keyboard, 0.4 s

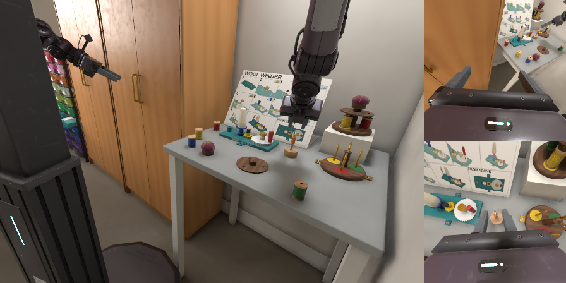R 305 219 676, 27 75 60, 91 0 -41, 32. L -399 120 897, 84 49 22, 30 -8 -95, 110. Base. Camera 347, 2 40 92, 100 -5 0

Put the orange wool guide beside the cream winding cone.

R> d5 f29 w11
